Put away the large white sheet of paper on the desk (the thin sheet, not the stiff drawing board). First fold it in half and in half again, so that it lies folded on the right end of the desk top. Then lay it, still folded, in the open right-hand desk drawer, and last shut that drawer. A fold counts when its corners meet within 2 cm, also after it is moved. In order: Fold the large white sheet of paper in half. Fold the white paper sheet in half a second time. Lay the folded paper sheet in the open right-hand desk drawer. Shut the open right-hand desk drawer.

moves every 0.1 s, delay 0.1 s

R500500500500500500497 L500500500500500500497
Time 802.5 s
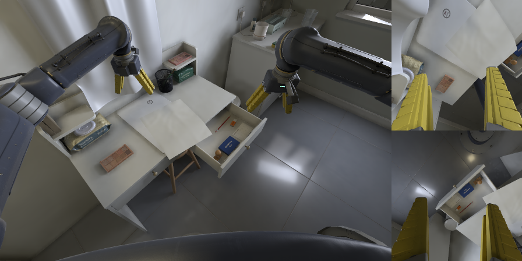C552 R567616369500600500400500503110e639568322 L435621399500600500600500497110e389575327

R501501502501498500500 L505503497501502502500
R503502504502495499490 L512507493502504504488
R506505508504490498500 L524514486504508508500
R509508512506484497485 L534521479507512513483
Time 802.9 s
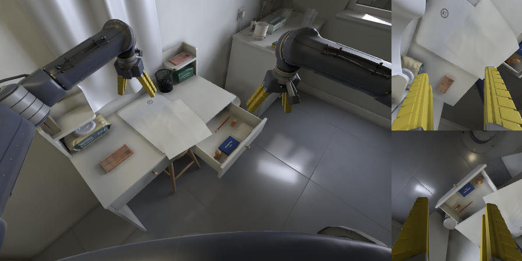C552 R568617370501600503400501496101e639569322 L440624396494600503599506491099e391577327

R511509515508481496500 L543526474508515516500
R511509516509480496491 L545526473508515517489e526516507
R510509516509480496500 L545527473508515516500
R511510516509479496490 L546527473509516516488
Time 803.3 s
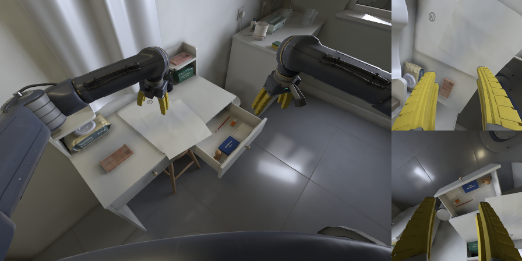C552 R573621377504599515406509468086e640575319 L458635385473594519591531473082e400583330

R512510516509479496500 L546526473509516517500
R511510516509480496490 L546527473508515517488
R511509516509480496500e505518486 L546527473508515516500e550514508
R511509516509479496491 L546526473508516516488e555507508
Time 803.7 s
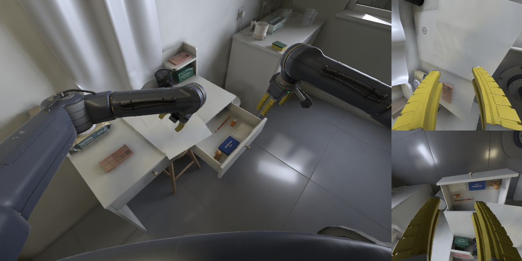C552 R577625384503596528420519443071e642582314 L477646374458582538572556459064e419588334

R511509516509479496500 L546526473508516516500e561498509
R511510517509480496490 L546525473508515517490e570489509
R511510516509480496500 L541526476508514515500e566498502
R511509516509479496490 L534526482507512513500
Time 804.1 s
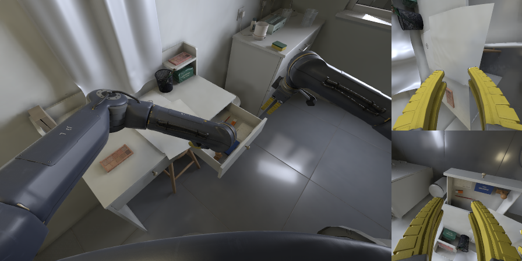C552 R582629391498592540441531426056e644587308 L496657363450565557546576454049e446586337

R510509516509479496500 L520530490504508509500
R510509516509480497490 L506531501501504504500
R510509516509480497500 L495531508500502501500
R511509516509479496490 L491531511
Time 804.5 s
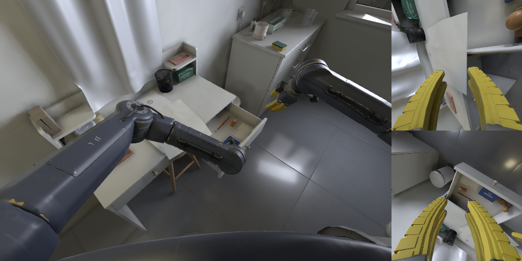C552 R586633398489587549466543416041e647590303 L501669363449558564536581454049e454597332

R511510515509479496500 L492527510
R511509516509479496490 L494519507
R510509516509480496500 L496510504
R510509516509480496490 L498505502
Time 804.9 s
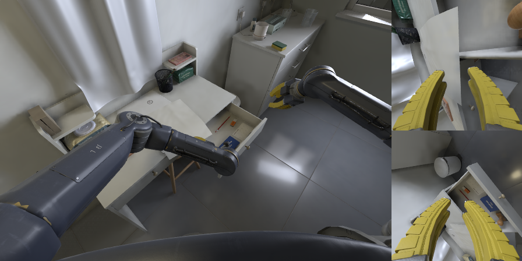C552 R590637404479581554495555416027e649591299 L498678366450558564536581454049e452602330

R510509515509479497500
R511509515509479496489
R511510515509479496500
R510509515509479496493
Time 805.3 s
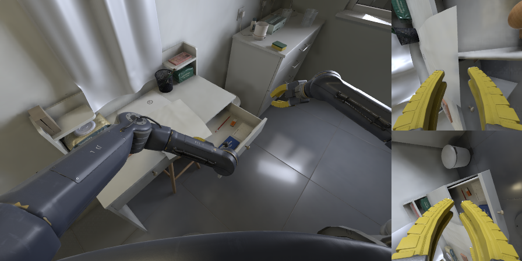C552 R595641411466576555522564426012e648593298 L498678366450559564536581454049e452602330

R511509515509480496500
R510509515509480496494
R508508513507483496500
R506505509505488497500
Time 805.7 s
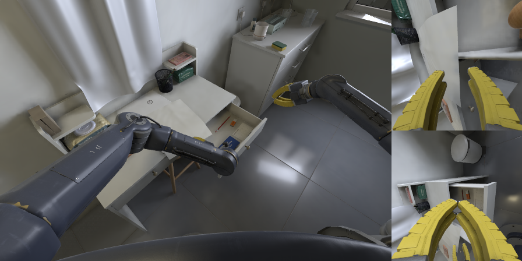C552 R599644417454572553543570443000e644596302 L498678366450559564536581454049e452602330

R503502505503493498500
hold
hold
hold
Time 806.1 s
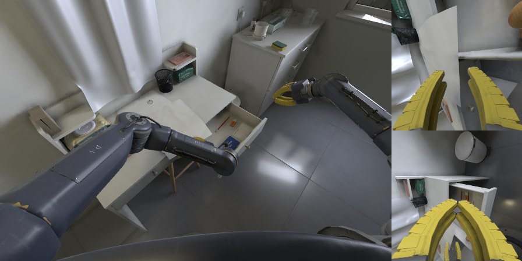C552 R600645418452571552548571448000e643597303 L498678366450559564536581454049e452602330

L498502503
L495504506
L492507510
L490507513
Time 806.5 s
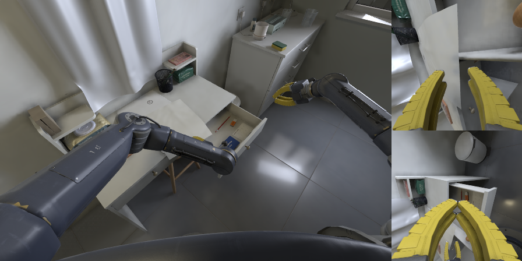C552 R600645418452571552548571448000e643597303 L496680368450559564536581454049e451603330

L490506513
L490503512
L493502510
L495501507
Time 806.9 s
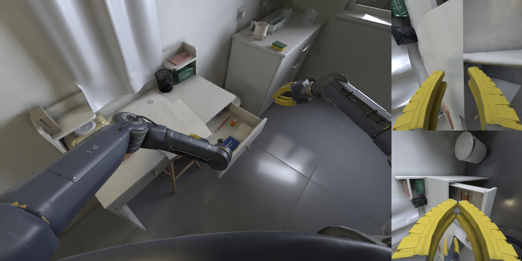C552 R600645418452571552548570448000e643597303 L492682373450559564536581454049e449602330

hold
L499500501
hold
L500500500500501500460
L500500500500501500460
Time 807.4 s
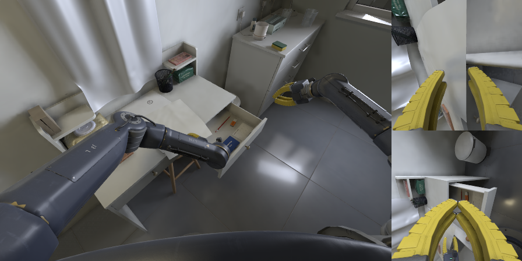C552 R600645418452571552548570448000e643597303 L492682374450559564536581454049e448602330

L500500500500500500460
L500500500500500500460
L500500500500500500464
hold
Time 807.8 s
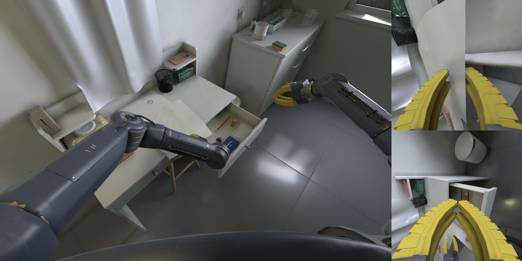C552 R600645418452571552548570448000e643597303 L492682374450559564536581453017e448602330

hold
hold
hold
hold
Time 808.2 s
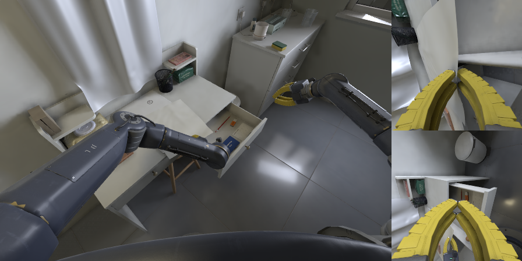C552 R600645418452571552548570448000e643597303 L492682374450559564536581453001e448602330

hold
hold
L503494502499496498500
L505486506497491497500
L509476511495484495500
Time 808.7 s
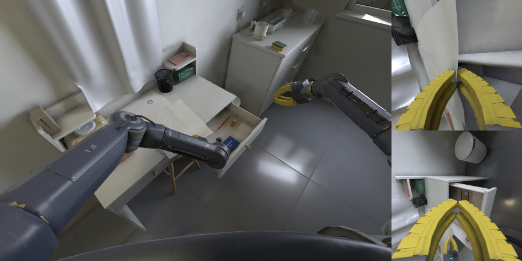C552 R600645418452571552548570448000e643597303 L492680375449560562539580454001e449601331

L511469514494478493500
L512465517493476492500e523476508
L513465517493476490500
L512465518494476489500
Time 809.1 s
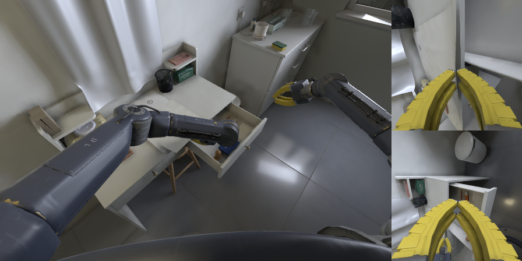C552 R600645418452571552548570448000e643597303 L497668381440570539559571462001e457592334

L512466518494476488500
L511466520495477486500
L511467521497477485500
L510468522498478485500
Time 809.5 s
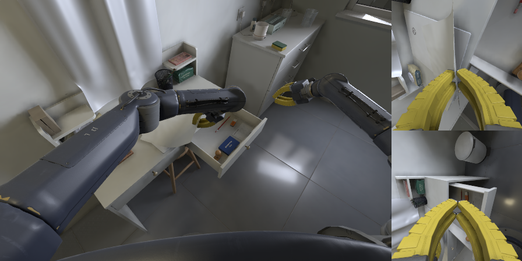C552 R599645418452571552548570448000e643597303 L501653389446583512581555482001e464582336

L510469523499478484500
L509470524500479483500
L508470525502479483500
L507472527503479483500
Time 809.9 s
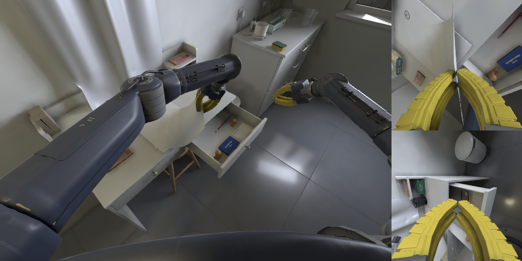C552 R600645418452571552548570448000e643597303 L506640398466594497593534510000e468572338

L507474528504480482500
L507476530506481482500
L506477531508481482500
L505479533509481482500
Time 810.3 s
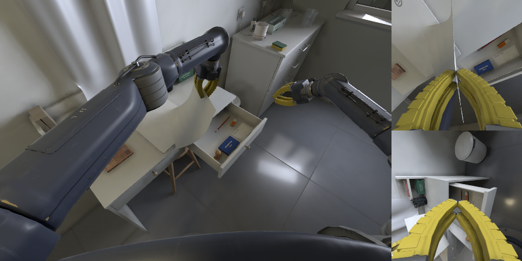C552 R600645418452571552548570448000e643597303 L508629410492600497592509539000e467565339

L503482535510482482500
L502484537512483482500
L501486539514484482500
L500489541515486482500
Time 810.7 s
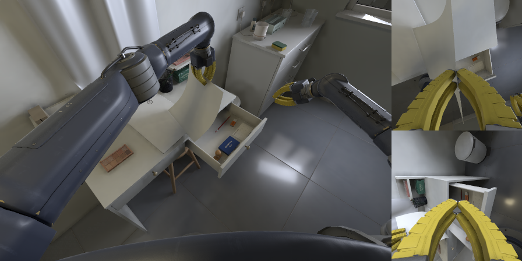C552 R600645418452571552548571448000e643597303 L510622425516598513577480560000e459563341

L500493541516488482500
L499496533514491486500
L498498523510494491500
L500498512506498495500
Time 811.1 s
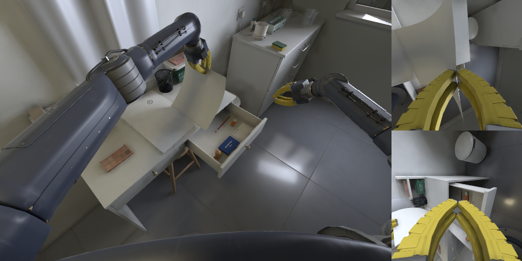C552 R600645418452571552548570448000e643597303 L509618440533588534560452565000e452566342

L500500505
hold
hold
hold
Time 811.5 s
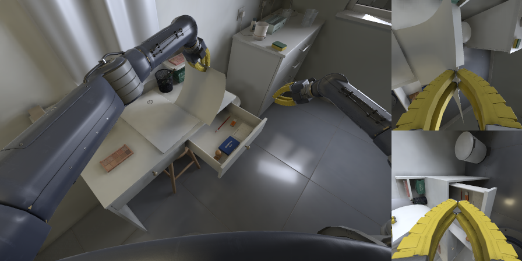C552 R600645418452571552548570448000e643597303 L509618442535586538558448563000e451567342

hold
L500502499e497498501
L500509498501500499500
R499500501 L498517498503499497500
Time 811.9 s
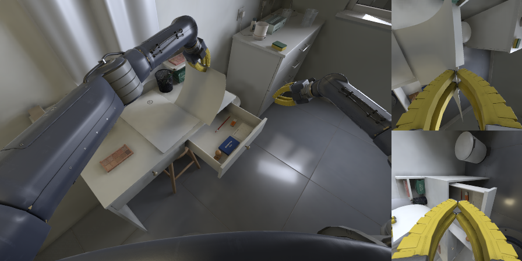C552 R600645418452571552548570448000e643597303 L509619442535586538558448563000e450567342

R492500505501501501500 L496532496505499495500
R482499511501503502500 L495544495507500493500
R468497519502506503500 L494551493508500492500
R457496526502508504500 L494551493509500492500
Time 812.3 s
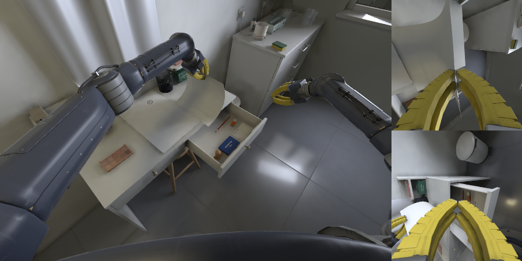C552 R595645421452569554545572447000e640599306 L508633440541580545553439559000e438582339

R449495530503509506500 L494549492509499492500
R448495531503509506500 L494548492509499492500e483538484
R449495531503509505500 L494544492508499492500
R448496531503509505500 L494542492508499493500
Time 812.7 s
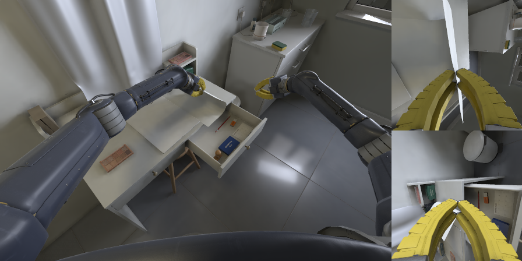C552 R574643433454564562533577445000e627605316 L505654437548568555546427551000e431598332

R448499529503508505500 L494537491506499495500
R447505524502507504500 L493531491504500496500
R447513520 L492526491503500497500
R446521516501502500500 L492523491
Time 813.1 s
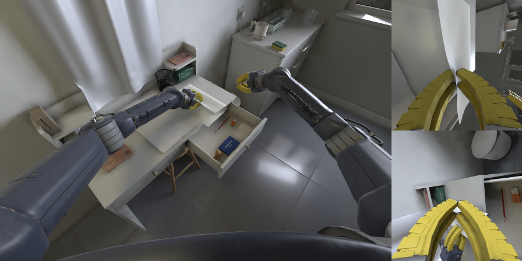C552 R551643444457559568522580444000e609610326 L503668433552560560540420546000e429609326

R447525513 L494517492
R447525512 L497511495501500499500
R448525512500501500500 L499505498
R450524511 L500502499500500500500
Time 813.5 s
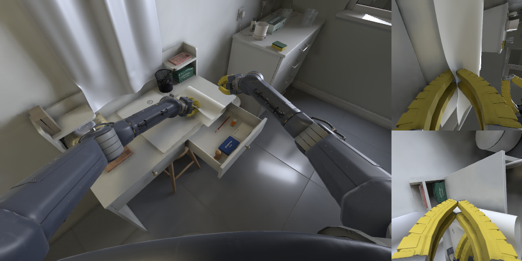C552 R529653450457559569521581445000e589614332 L500675430553559561538419544000e428612323

R462519508
R475514505 L500500500
R489516503
R496522501
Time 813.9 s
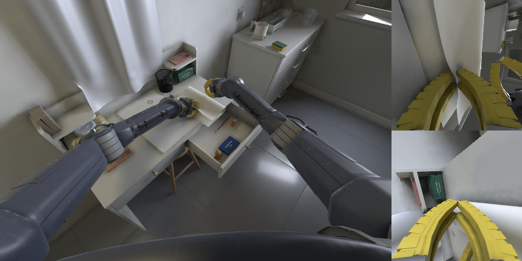C552 R514660453458559569521580444000e576615335 L500675430553559561539419544000e428612323

R500527500
R500527499
R500522499
R501516500
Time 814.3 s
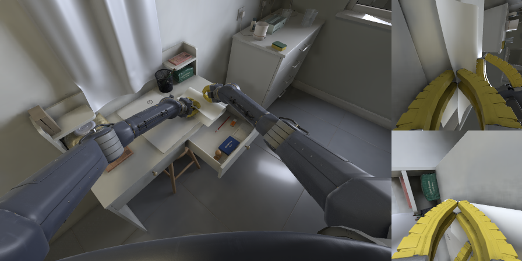C552 R514671453458559569521580444000e571616335 L500675430553559561539419544000e428612323

R499508499 L498500498
R498502498 L495500495
R498500497 L492500492
R497500497 L491500490
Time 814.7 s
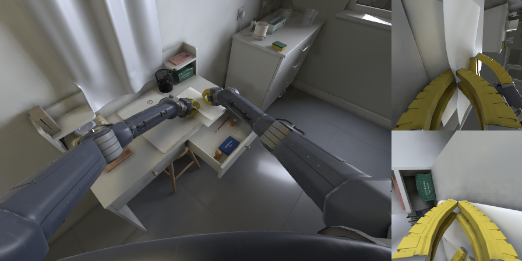C552 R514674452458559569521580444000e570617334 L499675429553559561539419544000e425613322

R497500497 L491500490e482502495
R497500496 L491500491
R498501497 L493500493
R498501498 L495500494
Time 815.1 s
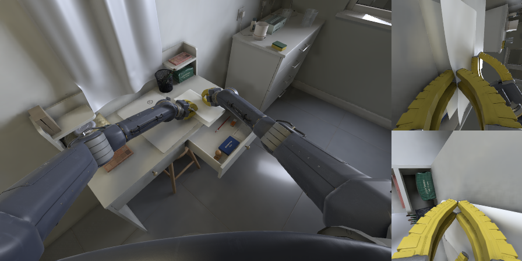C552 R512674451458559569521580444000e571618333 L496675425553559561539419544000e419614320

hold
hold
hold
hold
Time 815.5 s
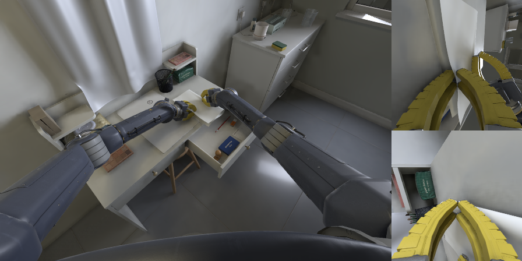C552 R512674451458559569521580444000e571618333 L495675424553559561539419544000e418615319

hold
R499510499
R498518498
R499519498
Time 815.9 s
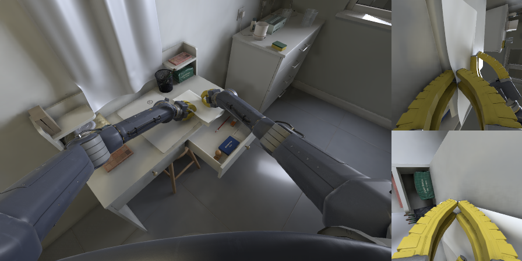C552 R512677450458559569521581445000e569618333 L495675424553559561539419544000e418615319

R500512499
R500499499
R502484497
R508475492
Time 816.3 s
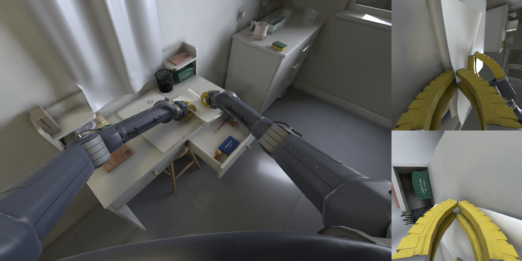C552 R512675450458559569522580444000e571618332 L495675424553559561539419544000e418615319

R517476484
R529487474e544516475
R536497468e547518470
R533508471
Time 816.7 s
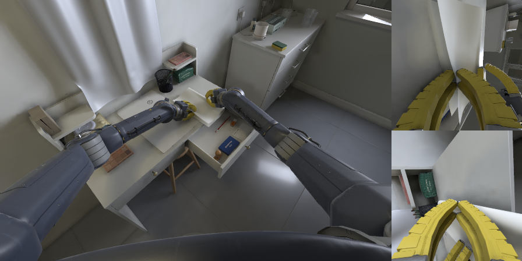C552 R523669440459559569521580444000e588624324 L495675424553559561539419544000e418615319

R524517479
R513523488
R506525495
R500521500
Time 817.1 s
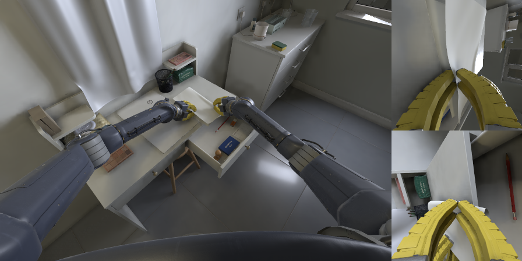C552 R529677435458559569521581445000e593627318 L495675424553559561539419544000e418615319

R499512500
R500498499
R500483499 L500501500
R497472502 L504500496
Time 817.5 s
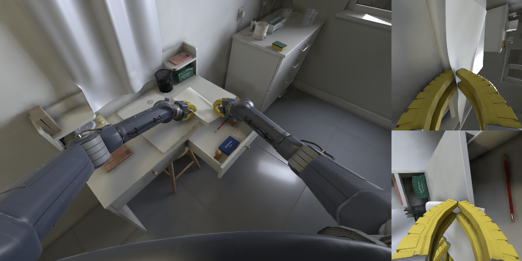C552 R529675434458559569521580444000e594627318 L495675424553559561539419544000e417615319

R494471505 L509500491
R489482511 L517501485
R483490516 L523501480
R477497520 L526500477
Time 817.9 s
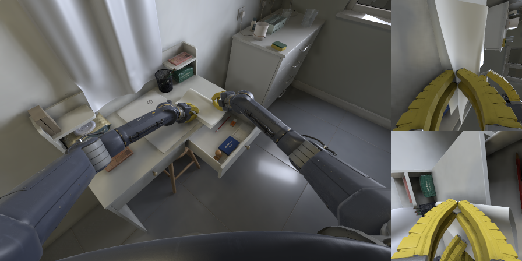C552 R525667439458559569521580444000e592624323 L501675418553559561539419544000e419619316

R476499521 L525500478
R480500517 L521500482
R487503512 L514500488
R494513506
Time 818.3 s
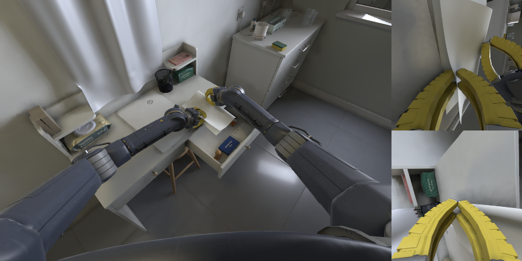C552 R517667446458559569521580444000e581620329 L510675411553559561539419544000e422626311

R498524502 L502500498
R500529500
R500527500
R500520500
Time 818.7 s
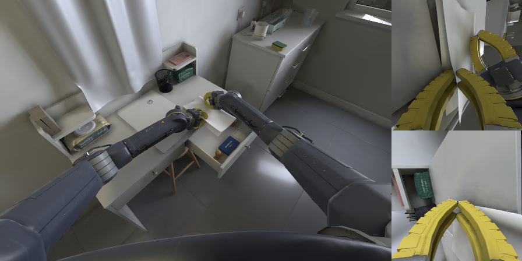C552 R516677446458558569521581445000e576621330 L510675410553559561539419544000e422626311

R501514500
R502514499
R502514499
hold
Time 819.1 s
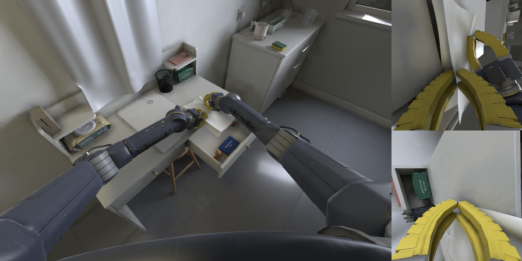C552 R516678447458558570521581445000e576621330 L510675411553559561539419544000e422626311

hold
R502498499
R500483500e507501498
R490475509
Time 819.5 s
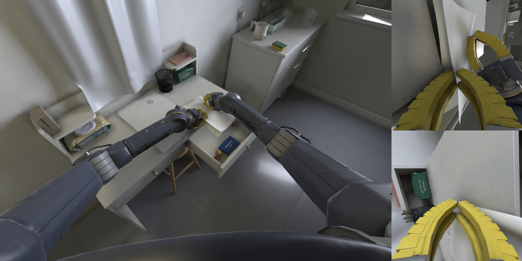C552 R516675446459559569522580444000e577621329 L510675410553559561539419544000e422626311

R479477518
R474495523
R476511521
R484521514
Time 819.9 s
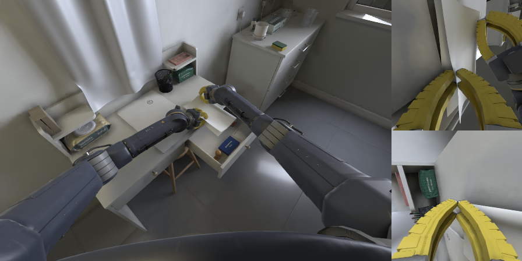C552 R506672454458559569521580444000e563614337 L510675410553559561539419544000e422626311

R494524506
R501522501
R501514500
R502507499
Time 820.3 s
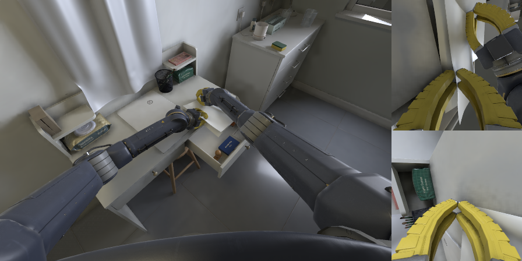C552 R504678457458558570521581445000e551609340 L510675411553559561539419544000e422626312

R502497497
R502488497
R501480498e525510494 L499500502500501500500
R502475497e524509494 L496500505500502500500
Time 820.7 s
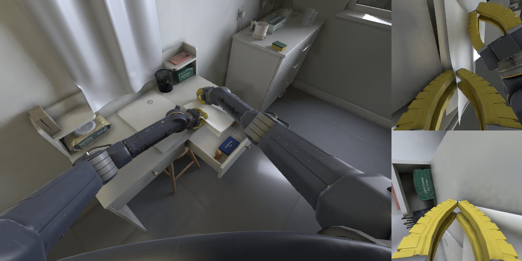C552 R505673456459559569521580444000e559612338 L510675411553559561539419544000e422626311

R507478494 L492500511500504500500e493481516
R513485489 L488501516500506500500
R517493485 L484499521500508500500e496470524
R520497483 L483500523499508500500e504479517
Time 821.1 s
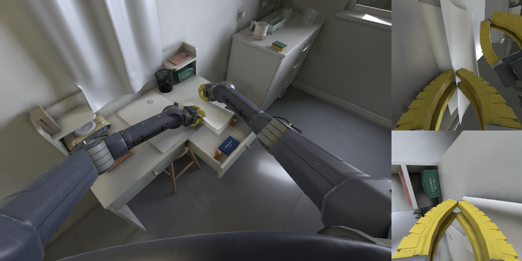C552 R510667452458559569521580444000e571617334 L506675416558559557542419541000e420616318

R523499481 L484499524500508500500e513491509
R524501480 L486499520500508500500e519500504
R526501478 L489500515500506500500
R524501479 L494500510500504500500
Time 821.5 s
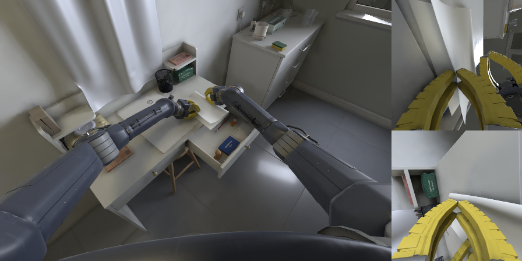C552 R520666444458559569521580444000e585622327 L499675425564559550546419536000e426614321

R520501483 L498500505
R512505490
R505516496
R501527499
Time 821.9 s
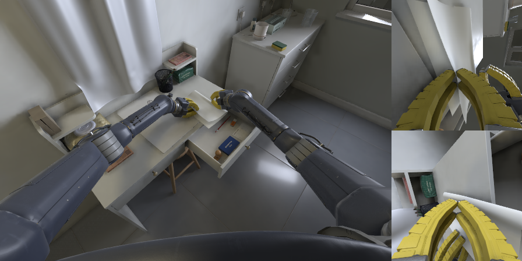C552 R526669439458559569521580444000e591624322 L499675426564559549547419536000e428614322

R500530500
R500525500
R500518500
R500514500
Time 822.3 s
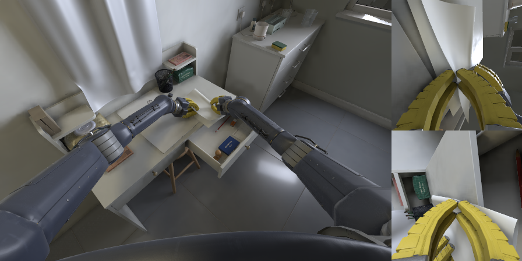C552 R526677439458558570521581445000e588626323 L499675427564559549547419536000e428614322

R501514499
R501513499
R501509499
R501507499
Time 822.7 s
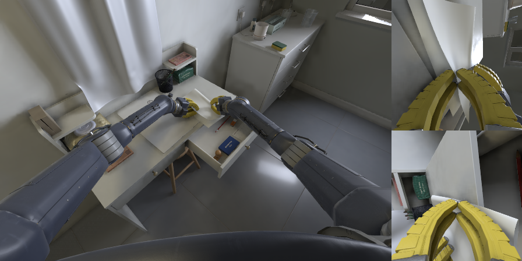C552 R526677439459559570522581445000e588626323 L499675426564559549547419536000e428614322

R501506499
hold
hold
L500498500500501500522
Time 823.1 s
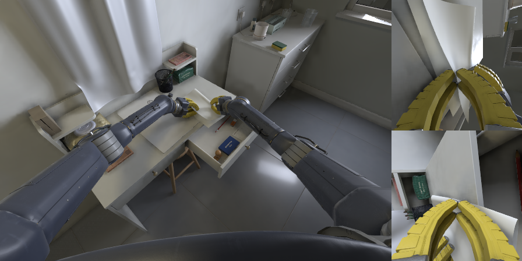C552 R526677439458558570521581445000e588626322 L499675426564559549547419536000e428614322

L500495500
L500496500500500500500
L498498500
L492494496
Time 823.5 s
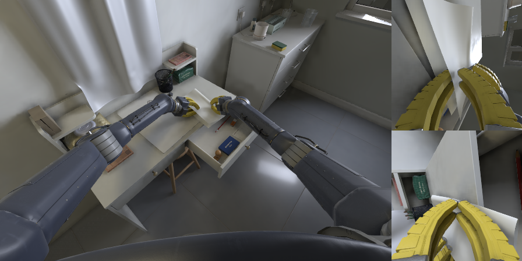C552 R526677439458558570521581445000e588626322 L499673426564559549547419535019e426613322

R500506500 L486487491
R501501500 L482484487
R502493501 L485484486500501502504
R505482502 L497485485500502510500
